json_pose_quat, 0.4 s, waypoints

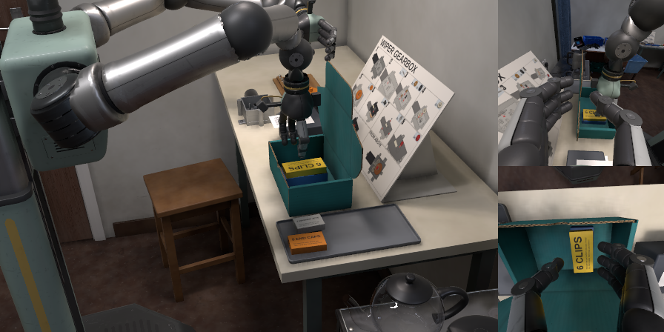R 570 -83 908, 0 0 -100, 8 100 0, 52, tips 0 -36 145, 23 34 146, 0 34 147, -23 34 147. L 679 41 1095, -11 -97 -22, -99 11 0, 26, tips 0 23 145, 23 -20 147, 0 -20 147, -23 -20 147. Base. Camera 151 -1225 1579, 21 83 -51, 96 -28 -6
{"right": {"position": [0.570, -0.083, 0.908], "rotation": [0.000, -0.041, -0.999, 0.000], "gripper": 0.052, "thumb": [0.000, -0.036, 0.145], "index": [0.023, 0.034, 0.146], "middle": [0.000, 0.034, 0.147], "ring": [-0.023, 0.034, 0.147]}, "left": {"position": [0.679, 0.041, 1.095], "rotation": [0.464, 0.519, -0.584, 0.416], "gripper": 0.026, "thumb": [0.000, 0.023, 0.145], "index": [0.023, -0.020, 0.147], "middle": [0.000, -0.020, 0.147], "ring": [-0.023, -0.020, 0.147]}, "base": [0.000, 0.000, 0.000]}

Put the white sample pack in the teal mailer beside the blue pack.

{"right": {"position": [0.556, -0.138, 0.933], "rotation": [0.003, 0.180, -0.984, 0.001], "gripper": 0.056, "thumb": [0.000, -0.038, 0.145], "index": [0.023, 0.035, 0.146], "middle": [0.000, 0.035, 0.147], "ring": [-0.023, 0.035, 0.147]}, "left": {"rotation": [0.464, 0.520, -0.585, 0.416], "index": [0.023, -0.021, 0.147], "middle": [0.000, -0.021, 0.147], "ring": [-0.023, -0.021, 0.147]}}
